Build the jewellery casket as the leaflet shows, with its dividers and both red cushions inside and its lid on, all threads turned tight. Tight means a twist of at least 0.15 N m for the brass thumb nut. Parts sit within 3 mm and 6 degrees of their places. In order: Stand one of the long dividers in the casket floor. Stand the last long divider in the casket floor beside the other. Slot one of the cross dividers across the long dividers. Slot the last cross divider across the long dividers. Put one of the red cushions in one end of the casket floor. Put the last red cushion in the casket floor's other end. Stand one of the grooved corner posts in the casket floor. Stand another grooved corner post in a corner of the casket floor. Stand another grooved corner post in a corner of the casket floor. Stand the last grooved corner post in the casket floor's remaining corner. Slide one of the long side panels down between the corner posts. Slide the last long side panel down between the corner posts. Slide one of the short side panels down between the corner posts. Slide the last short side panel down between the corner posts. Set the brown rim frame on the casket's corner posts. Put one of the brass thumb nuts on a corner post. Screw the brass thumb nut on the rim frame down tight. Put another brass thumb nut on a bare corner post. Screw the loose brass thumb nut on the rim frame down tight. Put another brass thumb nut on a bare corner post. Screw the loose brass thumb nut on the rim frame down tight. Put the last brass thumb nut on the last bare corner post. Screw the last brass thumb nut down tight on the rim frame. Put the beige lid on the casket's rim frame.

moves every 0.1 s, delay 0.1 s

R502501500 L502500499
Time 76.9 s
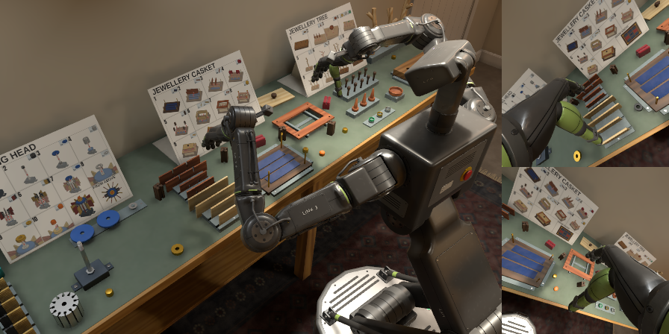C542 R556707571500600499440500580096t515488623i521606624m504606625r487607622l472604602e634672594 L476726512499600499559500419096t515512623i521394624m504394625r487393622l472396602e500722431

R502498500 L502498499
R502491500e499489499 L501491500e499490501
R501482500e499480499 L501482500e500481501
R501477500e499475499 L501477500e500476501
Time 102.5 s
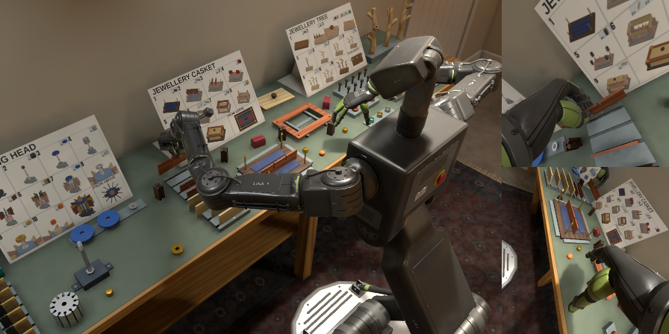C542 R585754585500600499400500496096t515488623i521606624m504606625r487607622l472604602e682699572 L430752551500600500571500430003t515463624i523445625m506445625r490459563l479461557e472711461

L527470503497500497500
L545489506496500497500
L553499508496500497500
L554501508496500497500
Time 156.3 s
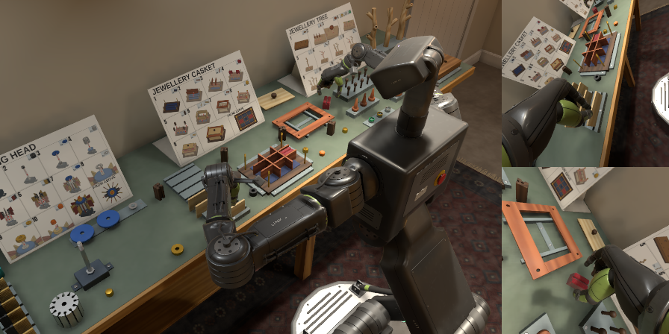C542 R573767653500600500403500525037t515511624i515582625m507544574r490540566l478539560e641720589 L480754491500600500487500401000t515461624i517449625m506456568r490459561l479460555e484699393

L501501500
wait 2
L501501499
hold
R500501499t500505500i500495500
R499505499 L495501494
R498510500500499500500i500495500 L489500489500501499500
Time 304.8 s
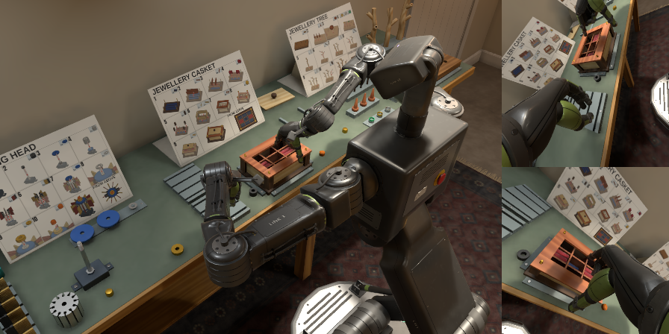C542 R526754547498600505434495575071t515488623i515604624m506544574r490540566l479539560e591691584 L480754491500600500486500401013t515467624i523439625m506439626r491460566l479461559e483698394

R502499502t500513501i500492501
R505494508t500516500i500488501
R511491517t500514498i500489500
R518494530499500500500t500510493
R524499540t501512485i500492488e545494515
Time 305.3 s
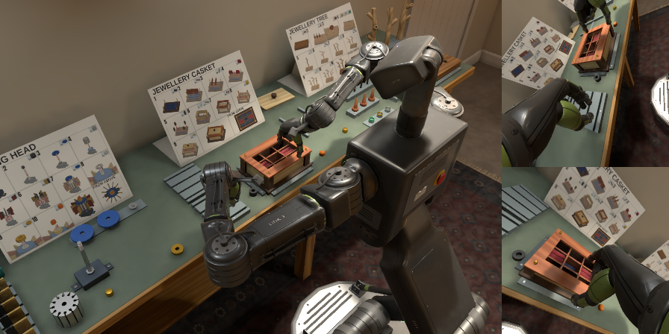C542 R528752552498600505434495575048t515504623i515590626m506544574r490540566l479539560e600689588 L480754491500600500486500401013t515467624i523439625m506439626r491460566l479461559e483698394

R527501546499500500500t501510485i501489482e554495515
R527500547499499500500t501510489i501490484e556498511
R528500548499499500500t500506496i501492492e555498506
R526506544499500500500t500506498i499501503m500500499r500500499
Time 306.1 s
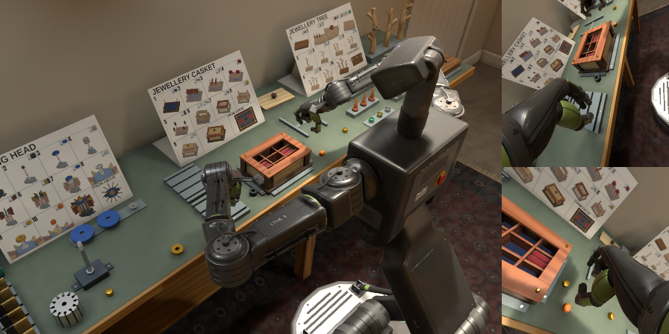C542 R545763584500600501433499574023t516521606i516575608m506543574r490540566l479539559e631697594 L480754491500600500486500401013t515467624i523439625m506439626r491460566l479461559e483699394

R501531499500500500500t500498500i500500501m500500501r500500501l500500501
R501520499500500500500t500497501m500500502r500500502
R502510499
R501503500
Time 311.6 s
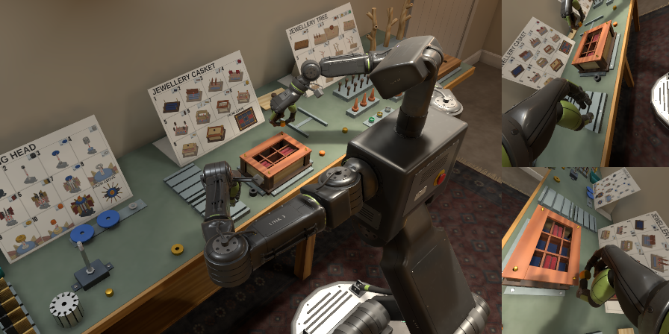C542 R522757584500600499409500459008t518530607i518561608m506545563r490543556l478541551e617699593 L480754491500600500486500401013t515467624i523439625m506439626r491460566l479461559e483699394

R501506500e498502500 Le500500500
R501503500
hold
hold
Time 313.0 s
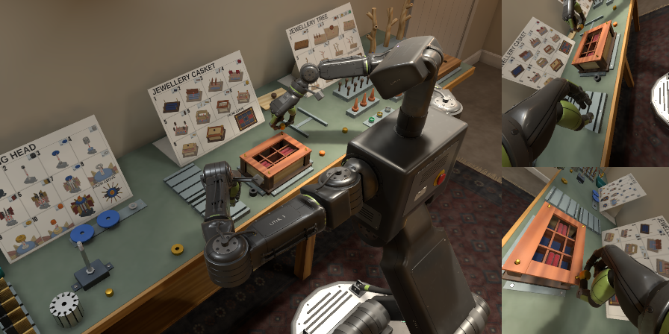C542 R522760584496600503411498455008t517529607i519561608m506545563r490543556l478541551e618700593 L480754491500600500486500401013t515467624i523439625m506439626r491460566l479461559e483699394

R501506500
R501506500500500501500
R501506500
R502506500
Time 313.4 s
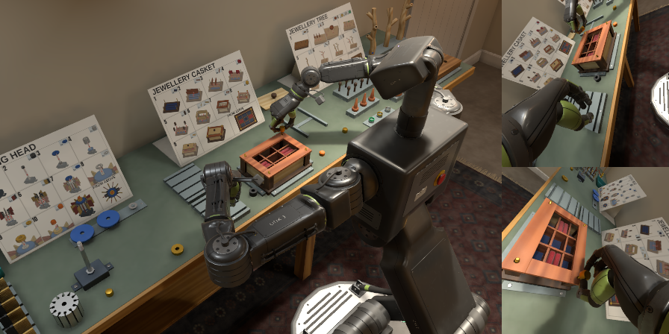C542 R521763584495600503411497455008t517529607i519561608m506545563r490543556l478541551e618702593 L480754491500600500486500401013t515467624i523439625m506439626r491460566l479461559e483699394

R502506500
R501506500
R501506500
R501505500
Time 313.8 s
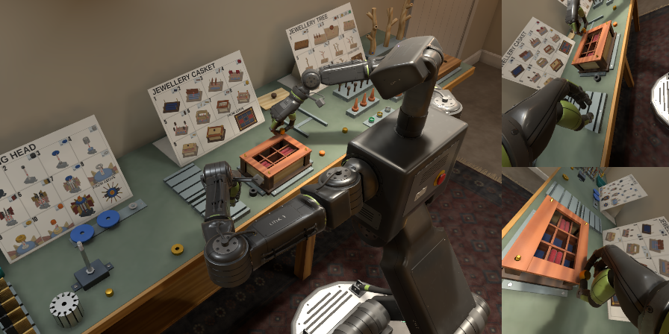C542 R522765584495600503411497455008t517529607i519561608m506545563r490543556l478541551e618703593 L480754491500600500486500401013t515467624i523439625m506439626r491460566l479461559e483699394

R501505500
R502505500
R502504500
R501500500
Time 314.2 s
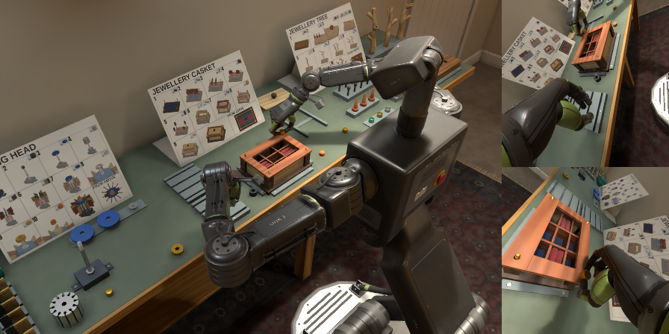C542 R521766584495600503411497455008t517529607i519560608m506545563r490543556l478541551e618704593 L480754491500600500486500401013t515467624i523439625m506439626r491460566l479461559e483699394

hold
hold
hold
hold
hold
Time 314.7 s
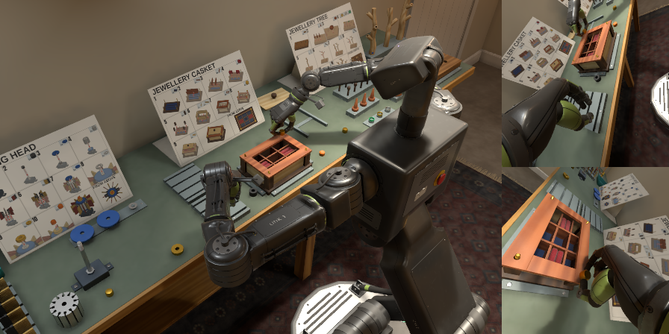C542 R521766584495600503411497455008t517529607i519560608m506545563r490543556l478541551e618703593 L480754491500600500486500401013t515467624i523439625m506439626r491460566l479461559e483699394

R502501500499511501500t501505497i501491495
R502501500499522501500t501507496i501489494
R502500500498527501500
R502500500498528501500e504488501 Le500500501
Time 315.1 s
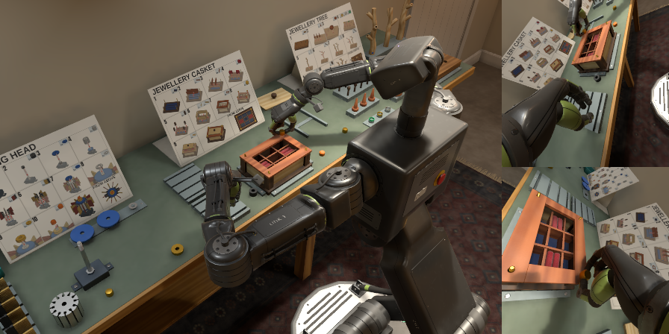C542 R522766584495600503402496480008t518530607i518561608m506545563r490543556l478541551e620699593 L480754491500600500486500401013t515467624i523439625m506439626r491460566l479461559e483699394

R502501499498529501500
R502501499498531501500
R502501499497534501500
R502501499497537502500
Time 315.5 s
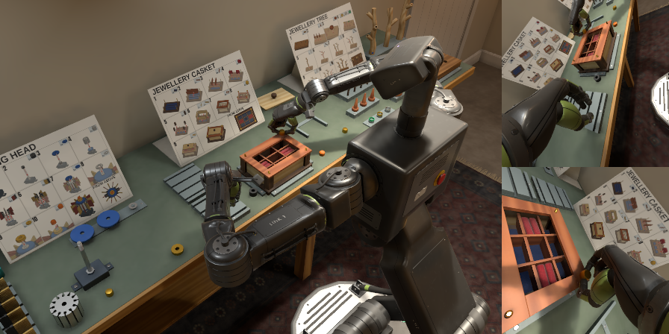C542 R522766584496600503404495526008t517530607i518561608m506545563r490543556l478541551e620699593 L480754491500600500486500401013t515467624i523439625m506439626r491460566l479461559e483699394

R502502498498541502500
R502502498498546501500e472510495
R502502498497548501500
R502502497497549502500
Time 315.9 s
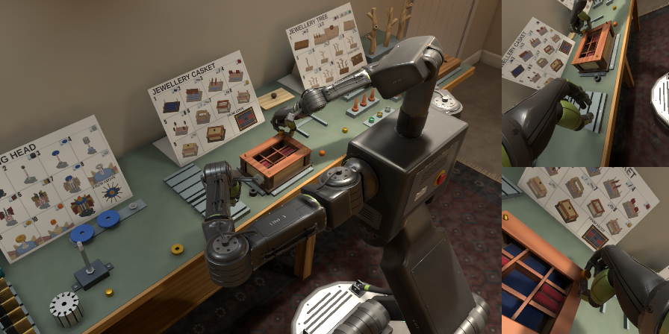C542 R522766584495600503440495580008t517530607i518561608m506545563r490543556l478541551e611705591 L480754491500600500486500401013t515467624i523439625m506439626r491460566l479461559e483699394

R502502497497549501500e459509487
R502502497497547501500
R502502497498540501500
R501503497498530500500
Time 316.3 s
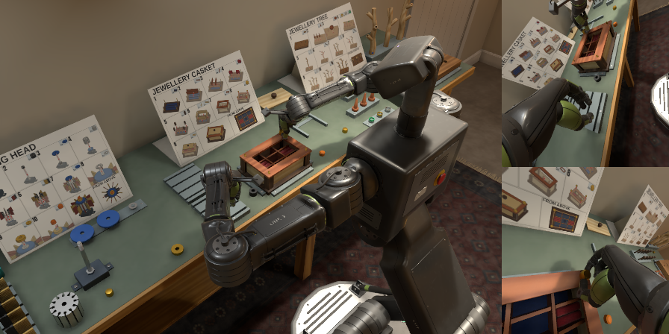C542 R523766584494600504502496600008t517530607i518561608m506545563r490543556l478541551e596709586 L480754491500600500486500401013t515467624i523439625m506439626r491460566l479461559e483699394

R501502497498517499500
Re493498497
hold
hold
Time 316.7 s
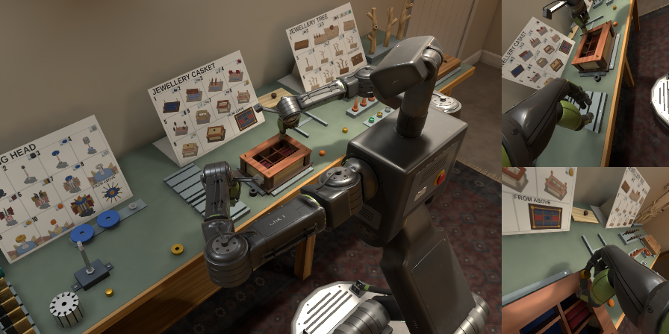C542 R523766584495600504517497598008t518530607i518561608m506545563r490543556l478541551e592710584 L480754491500600500486500401013t515467624i523439625m506439626r491460566l479461559e483699394

R501502498499499500500t500505498i502491495
R501502498500496500500t500502499i501497499
R501502499500486499500t500499500i500501500
R501502499501474499500t500496501i500503500
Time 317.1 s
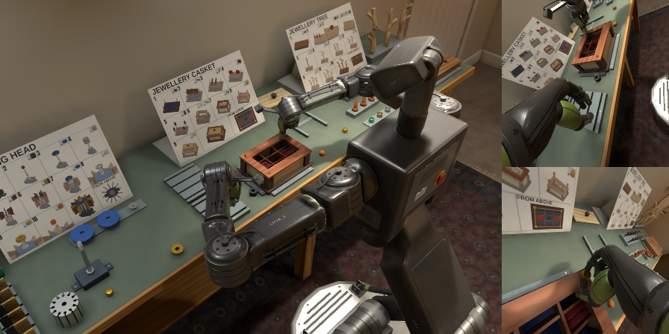C542 R523766584495600503508497600008t518530607i518562609m506545563r490543556l478541551e594710585 L480754491500600500486500401013t515467624i523439625m506439626r491460566l479461559e483699394

R501502500502461498500t499494501i499504500e530489514
R501501501502450498500t499496500
R501500501503446498500t500500499e544484515
R501500501503446499500i500502499m500499503r500499502l500499501
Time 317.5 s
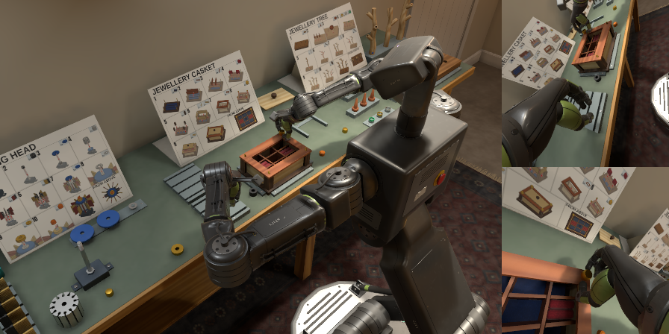C542 R522766584496600503435495576015t517526607i517566609m506545563r490543556l478541551e609705591 L480754491500600500486500401013t515467624i523439625m506439626r491460566l479461559e483699394

R500500501503449499500i500501499m500499507r500499504l500499503
R500500500502452499500m500498507r500497505l501497504e525481505
R500500500502458499500m500500506r500499506l501499505
R500499501501466500500m500500504
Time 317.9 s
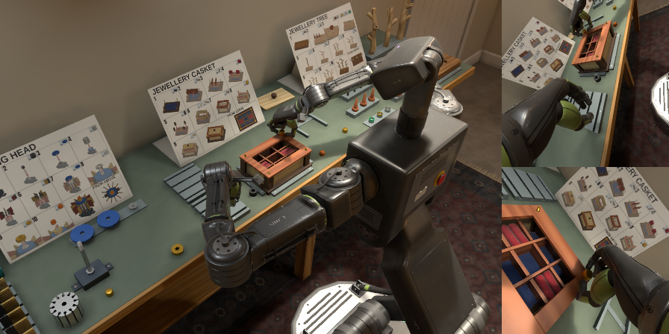C542 R522766583496600504403495525014t517526607i517567608m506543571r490540562l479539555e619699593 L480754491500600500486500401013t515467624i523439625m506439626r491460566l479461559e483699394

R500499501501471500500m500501503r500501503l500500503e502486500 Le500499500
R500499502501473500500r500500502
R500500502502472500500t500501499m500500501l500500502
R500501500502472499500m500500501r500500502e498520499
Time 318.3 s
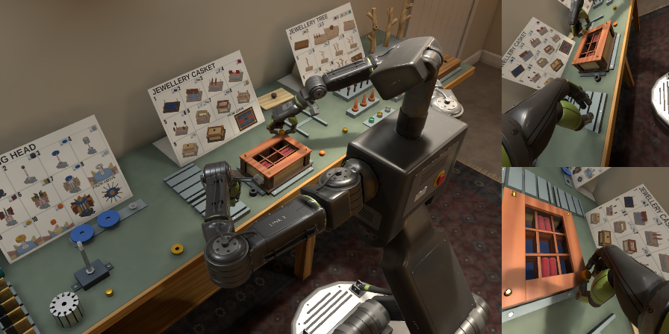C542 R522766584495600503402496483014t517526607i517567608m506543573r491540565l478539558e619696593 L480754491500600500486500401013t515467624i523439625m506439626r491460566l479461559e483699394

R501501499502471499500e496530498 Le500498500
R501502500502470499500e490530497
R502504499502463499500e481532494
R501499498502455499500
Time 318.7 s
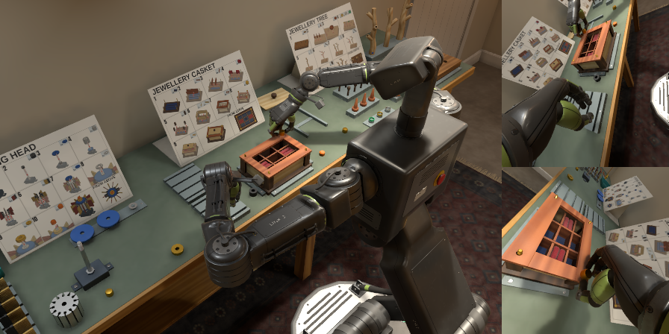C542 R522766584495600503426498432013t517527606i517567608m506543574r491541566l478539559e615710592 L480754491500600500486500401013t515467624i523439625m506439626r491460566l479461559e483699394

R501501498503449498500
R500502498504446498500
R501501498503452498500
R502500498503463498500
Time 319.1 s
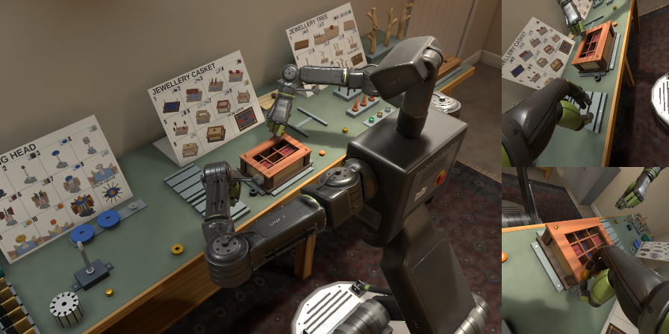C542 R521766583495600502483501401013t517527606i517567608m506543574r490541566l478539559e595712585 L480754491500600500486500401013t515467624i523439625m506439626r491460566l479461559e483699394

R502500499502477499500
hold
hold
Rt499500500
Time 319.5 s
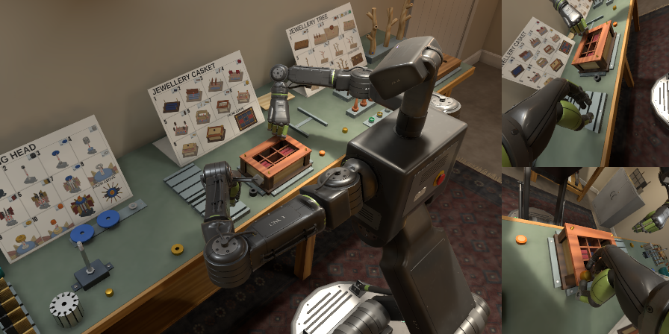C542 R522766583495600502503502400013t518527606i517567608m506543574r490541566l478539559e589711582 L480754491500600500486500401013t515467624i523439625m506439626r491460566l479461559e483699394

hold
R501501500501500500500
Rt500501500
hold
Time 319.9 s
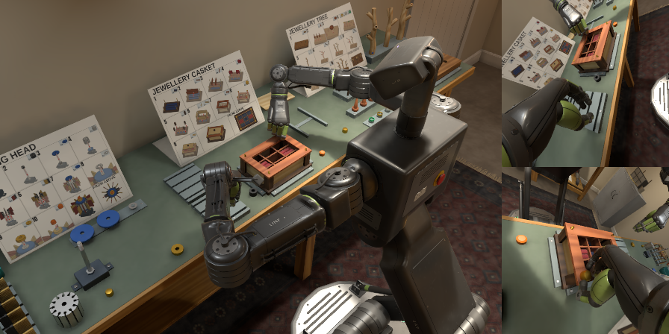C542 R521766583495600503503503400013t517527606i517567608m506543574r490541566l478539559e589711581 L480754491500600500486500401013t515467624i523439625m506439626r491460566l479461559e483699393

hold
R503499501
R504497501
hold
hold
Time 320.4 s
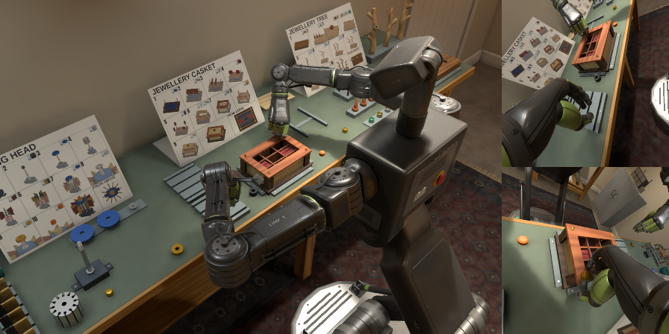C542 R522765583495600503503503400013t517527606i517567608m506543574r490541566l478539559e589710582 L480754491500600500486500401013t515467624i523439625m506439626r491460566l479461559e483699393

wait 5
R501500501t500505500i500495500
R501500501500503500500e501495501
R501500500499514500500i500495500e513497507
R501500500499526501500t500498500i500499500
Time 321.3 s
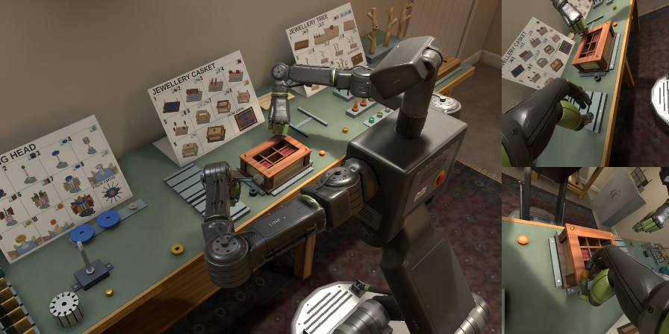C542 R522765583495600503499503400008t517530607i518564608m506543574r490541566l478539559e591710583 L480754491500600500486500401013t515467624i523439625m506439626r491460566l479461559e483699394

R502501501498540502500t501502498i501497498m500500499r500500499
R502500501497550503500t501506497i501494497m500500497r500500497l501500497e552502519
R502500501497551503500t501509496i501491496
R501499501497549503500m500500497r499500497e541488511
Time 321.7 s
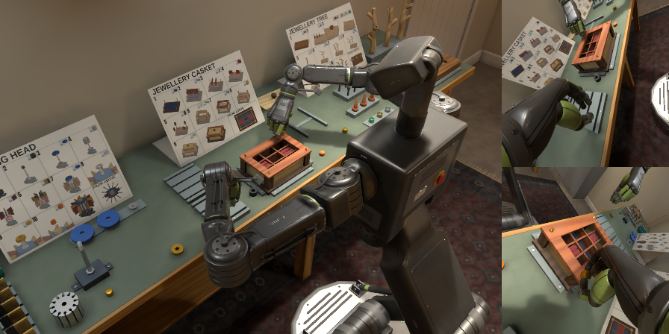C542 R522765583496600504441500419008t517531606i518563608m506543572r491541564l479539558e611711591 L480754491500600500486500401013t515467624i523439625m506439626r491460566l479461559e483699393

R501499501497545502500t501508497i502490495m500500497r499500497l500500498
R501499501498538502500m500500497l500500498
R501500501498534502500i502489495m500500497r500500497l501501498
R501500500498534502500m500500497l501501498e510497501
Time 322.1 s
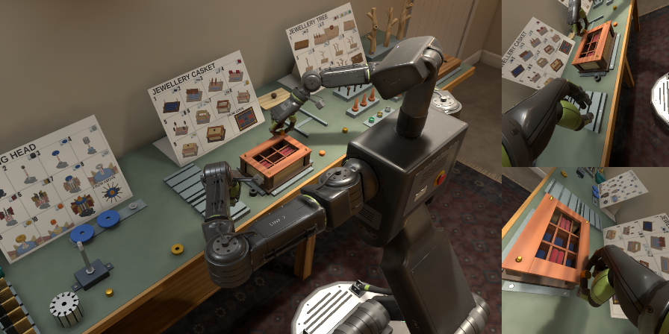C542 R522765583496600504403497475007t518531606i518563608m506544568r490540561l479540555e621705593 L480754491500600500486500401013t515467624i523439625m506439626r491460566l479461559e483699394

R502500500497534502500m500500497r500501497l500501498
R502500500497534502500
R502501500498536501500m500500497r500501497l500500498
R501501500498542501500
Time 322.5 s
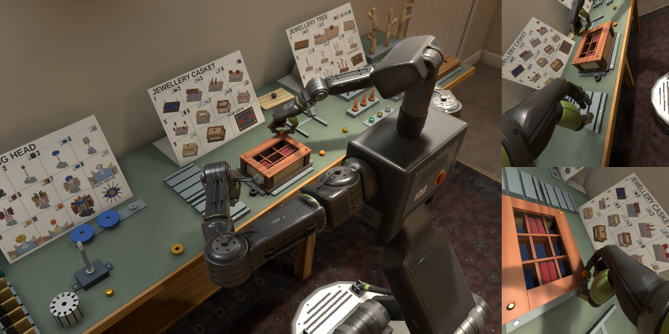C542 R522765583496600503404495526007t518531606i518563609m506544565r490541558l478541552e622707593 L480754491500600500486500401013t515467624i523439625m506439626r491460566l479461559e483699394

R501501500497547502500
R501501500497551502500m500502499r500501499l500501499e469511494
R501501499497553502500
R501501499498547501500
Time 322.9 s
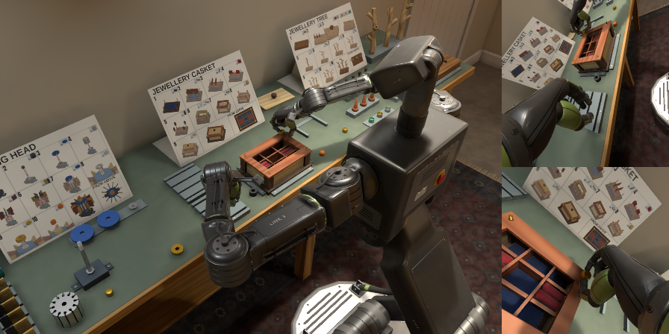C542 R522765584495600502439495579008t518531606i518562609m506545563r490542556l478541551e610713590 L480754491500600500486500401013t515467624i523439625m506439626r491460566l479461559e483699394

R501501499499536500500e469505490
R502501499499520500500
hold
Rt501507497i502491494r500501499
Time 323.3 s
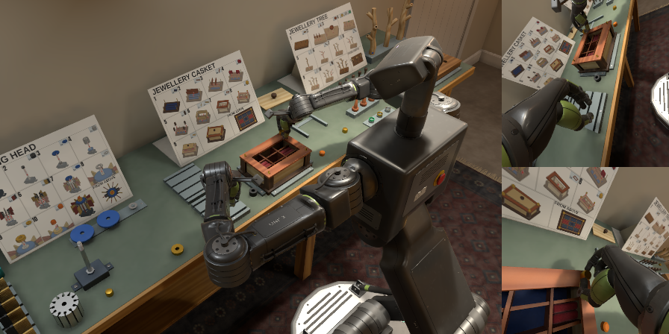C542 R522765584495600503478496597008t518531606i518562609m506546563r490542556l478541551e602715587 L480754491500600500486500401013t515467624i523439625m506439626r491460566l479461559e483699394

Rt500504498i501494496
Rt500503499i501494497
Rt500501499i500498499
R501501500500498500500t500499500i500501500r500499501
R501501500501488500500t500497500i500503500
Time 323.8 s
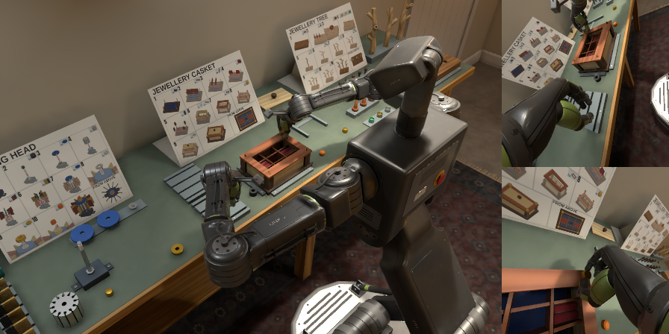C542 R522765584495600503477496597009t518531606i518564608m506546563r490543556l478542551e602715587 L480754491500600500486500401013t515467624i523439625m506439626r491460566l479461559e483699394

R501500500502475499500t500495502i500504500
R502500501502461499500t500496500e532489511
R502501501502451499500t500499500m500499503r500499502l500499501
R501500501503449499500m500498507r500499504l501498505
